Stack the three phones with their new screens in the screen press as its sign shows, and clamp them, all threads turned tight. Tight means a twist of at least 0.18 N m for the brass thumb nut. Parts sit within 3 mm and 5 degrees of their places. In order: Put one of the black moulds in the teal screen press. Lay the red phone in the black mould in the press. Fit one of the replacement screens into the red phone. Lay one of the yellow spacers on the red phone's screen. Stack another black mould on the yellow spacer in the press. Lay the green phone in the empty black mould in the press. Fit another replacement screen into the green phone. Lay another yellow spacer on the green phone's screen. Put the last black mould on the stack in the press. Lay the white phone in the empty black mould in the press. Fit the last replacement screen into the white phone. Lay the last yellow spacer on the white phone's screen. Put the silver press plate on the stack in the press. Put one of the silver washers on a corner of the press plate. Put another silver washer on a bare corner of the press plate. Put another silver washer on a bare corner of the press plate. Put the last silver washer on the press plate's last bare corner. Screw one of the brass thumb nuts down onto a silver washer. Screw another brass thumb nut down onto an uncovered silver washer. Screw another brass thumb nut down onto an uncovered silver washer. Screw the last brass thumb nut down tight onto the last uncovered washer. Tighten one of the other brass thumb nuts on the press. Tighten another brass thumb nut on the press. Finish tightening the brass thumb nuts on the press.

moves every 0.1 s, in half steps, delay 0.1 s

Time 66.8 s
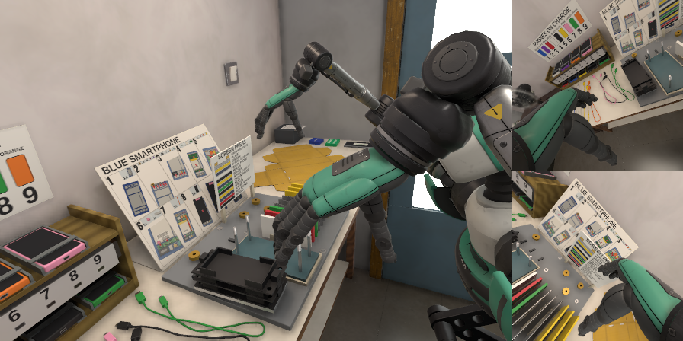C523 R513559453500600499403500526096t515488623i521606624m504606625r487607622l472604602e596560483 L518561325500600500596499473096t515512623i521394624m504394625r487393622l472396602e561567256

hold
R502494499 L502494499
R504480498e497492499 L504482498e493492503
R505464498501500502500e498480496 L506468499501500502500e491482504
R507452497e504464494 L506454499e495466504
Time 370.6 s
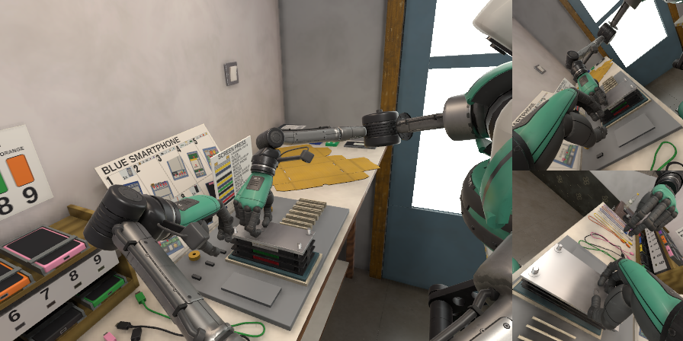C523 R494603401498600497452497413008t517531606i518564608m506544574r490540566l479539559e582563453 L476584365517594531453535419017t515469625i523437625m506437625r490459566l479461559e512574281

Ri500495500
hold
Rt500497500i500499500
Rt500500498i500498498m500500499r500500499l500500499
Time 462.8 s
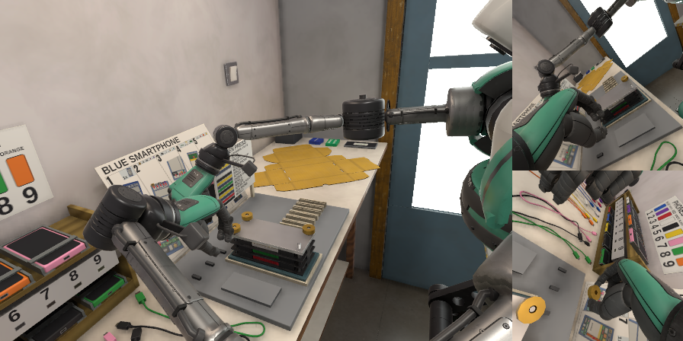C523 R454592402478596518433499426012t515528624i515567626m507544566r490541559l479541553e560548427 L476584365517594531453535419017t515469625i523437625m506437625r490459566l479461559e512574281

R599484470499468498500i502489497e553500590
R606498466499466498500t501512497i502488497m500500498l500501499e551510576
R606502463499466498500r499501499l500500499e551510565
R606502463499466498500m500500499r499501499e547510553
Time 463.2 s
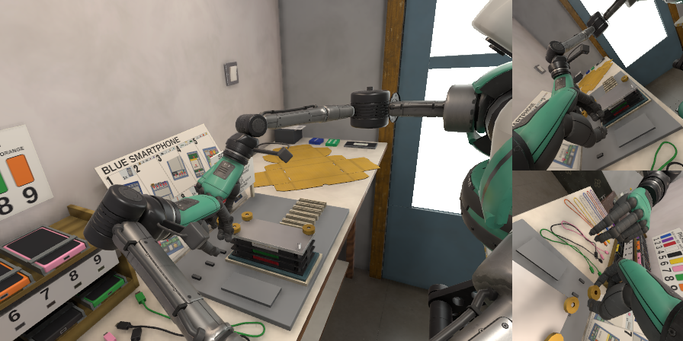C523 R474589396475596513451499413012t515528624i516566625m507545564r490542557l478542552e570546445 L476584365517594531453535419017t515469625i523437625m506437625r490459566l479461559e512574281

R605502464499466498500e545508547
R605502464499466498500
R605504464499466498500
R603502465499466498500
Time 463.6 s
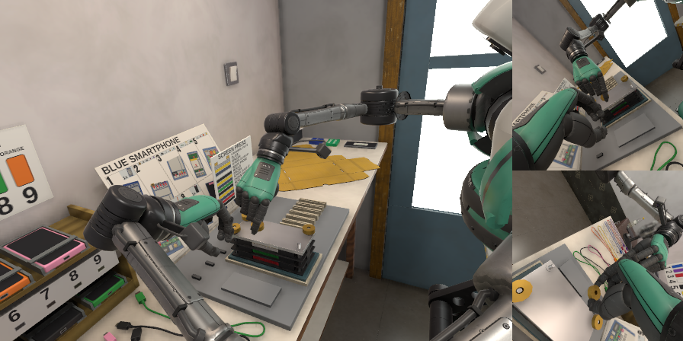C523 R495589388472596508472499404012t515528624i516566625m507545563r490542556l478542551e580548455 L476584365517594531453535419017t515469625i523437625m506437625r490459566l479461559e512574281

R598504468499468498500
R579512473499474498500e528508518
R546522483499484498500
R517524494
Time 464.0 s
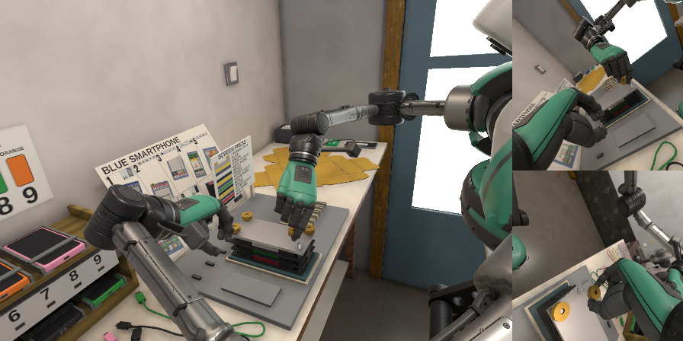C523 R513591382471596502492500400012t515528624i516566625m507545563r490542556l478542551e587550461 L476584365517594531453535419017t515469625i523437625m506437625r490459566l479461559e512574281

R503516498t501510497i501490497m500500499r500501499
Rt500506498i500494498
Rt500505499i500495499m500500501r500500501l501500501
Rm500499503r500499502l501499502
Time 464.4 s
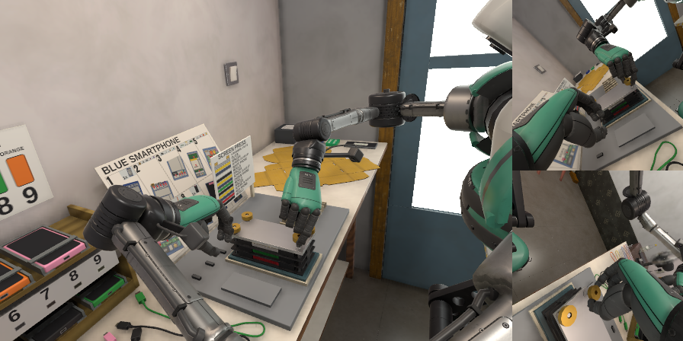C523 R514594382472596501493499400013t515528624i515566625m507545563r490543556l478542551e588551461 L476584365517594531453535419017t515469625i523437625m506437625r490459566l479461559e512573281

R502500499
R501504502m500500503r500499502
R501506502
R498504501
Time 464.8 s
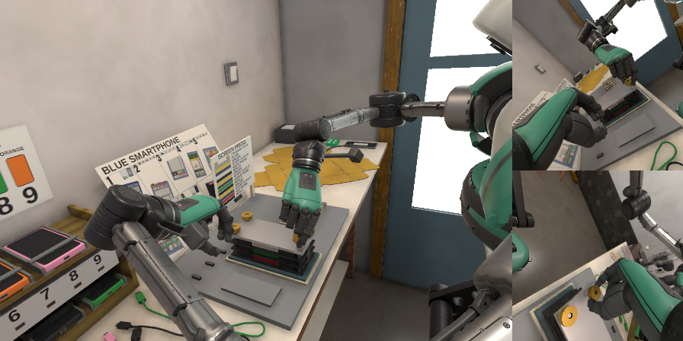C523 R514594382472596501493499400013t515528624i515567626m507544566r490542559l479541553e588552461 L476584365517594531453535419017t515469625i523437625m506437625r490459566l479461559e512573281

R497502499
R496502498
R498500497
R502500496
